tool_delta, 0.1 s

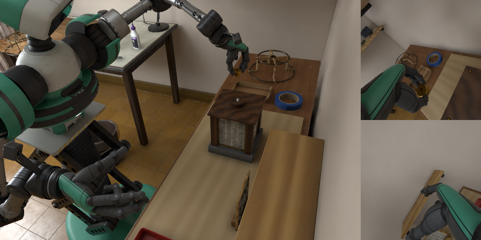R -133 390 330, 92 -9 39, 40 10 -91, 96, tips 15 -12 123, 23 106 124, 6 106 125, -10 40 67, -22 39 60. L 155 495 864, 1 100 -1, -83 0 -56, 24, tips 14 -27 124, 23 -66 125, 6 -67 125, -10 -43 56, -22 -42 50. Base. Camera 1533, -6 63 77, 100 10 0

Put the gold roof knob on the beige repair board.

R500500500t500500500i500500500m500500500r500500500l500501501 L484486510501500519485t502484495i499506499m501508497r500500500l500500500 B500500500
